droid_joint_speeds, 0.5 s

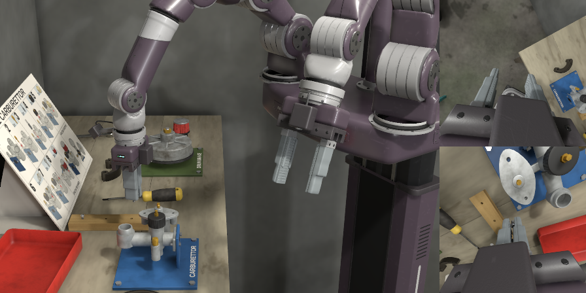R joints -4 42 28 78 0 33 -128, 499 -158 943, -1 0 -100, 75 66 -1, 8. L joints 20 -7 36 104 0 22 0, 442 324 1153, 39 14 -91, 34 -94 0, 49. Torso joints 815. Base. Camera 1027 1010 1583, -50 -77 -39, -84 54 0

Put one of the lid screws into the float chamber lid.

[-0.20, -0.09, 0.01, 0.07, 0.01, 0.02, -1.20, 1.00, 0.00, 0.00, 0.00, 0.00, 0.00, 0.00, 0.00, 0.48, 0.000, 0.000, 0.000, 0.000]
